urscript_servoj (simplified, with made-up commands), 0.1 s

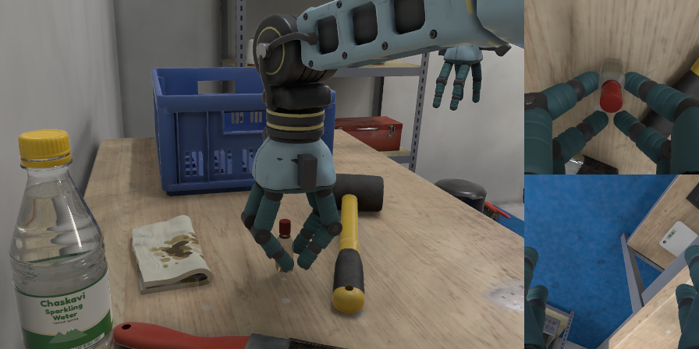R joints 106 49 -95 92 -79 97 133, 505 -236 120, 0 0 -100, 0 100 0, 112, tips 19 -66 131, 19 66 131, -19 66 131, -19 -66 131. L joints -13 110 3 101 107 -76 70, 416 460 41, 0 0 -100, -53 -85 0, 16, tips 18 16 131, 19 -16 131, -19 -10 129, -19 10 129. Torso joints 635. Camera 119 844 296, 63 -71 -32, -74 -67 2
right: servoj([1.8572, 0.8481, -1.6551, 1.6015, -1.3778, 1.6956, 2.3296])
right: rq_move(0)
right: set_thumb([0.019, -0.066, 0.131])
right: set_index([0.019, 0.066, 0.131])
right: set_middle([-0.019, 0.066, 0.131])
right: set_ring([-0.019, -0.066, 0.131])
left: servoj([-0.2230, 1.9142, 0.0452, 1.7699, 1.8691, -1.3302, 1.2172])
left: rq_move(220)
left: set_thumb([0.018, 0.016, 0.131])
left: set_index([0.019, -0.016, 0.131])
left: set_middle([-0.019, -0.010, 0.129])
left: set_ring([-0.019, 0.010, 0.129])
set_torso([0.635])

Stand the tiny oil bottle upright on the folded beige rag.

left: servoj([-0.1718, 1.9358, 0.0529, 1.7590, 1.9038, -1.3866, 1.2063])
left: rq_move(253)
left: set_thumb([0.018, 0.011, 0.130])
left: set_index([0.019, -0.009, 0.129])
left: set_middle([-0.019, -0.009, 0.129])
left: set_ring([-0.019, 0.008, 0.129])
